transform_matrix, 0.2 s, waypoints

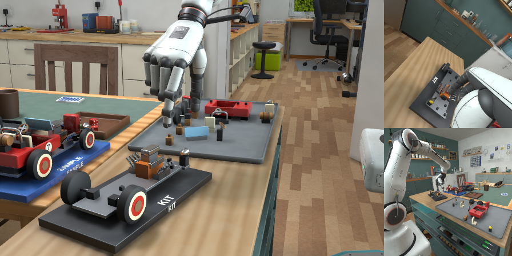R 588 343 896, 2 -1 -100, 14 99 0, 73, tips 21 2 177, 22 130 178, 9 61 106, -14 57 93, -30 55 84. Base. Camera 291 1183 1137, 30 -91 -30, -95 -31 1
matrix: -0.990 0.141 0.019 0.588 0.141 0.990 -0.007 0.343 -0.020 -0.004 -1.000 0.896; gripper: 0.073; thumb: 0.021 0.002 0.177; index: 0.022 0.130 0.178; middle: 0.009 0.061 0.106; ring: -0.014 0.057 0.093; little: -0.030 0.055 0.084
base: 0.000 0.000 0.000

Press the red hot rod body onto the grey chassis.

matrix: -0.981 0.193 0.011 0.590 0.192 0.981 -0.021 0.285 -0.015 -0.019 -1.000 0.893; thumb: 0.021 0.001 0.177; index: 0.022 0.131 0.178; little: -0.029 0.055 0.083
base: 0.000 -0.001 0.000
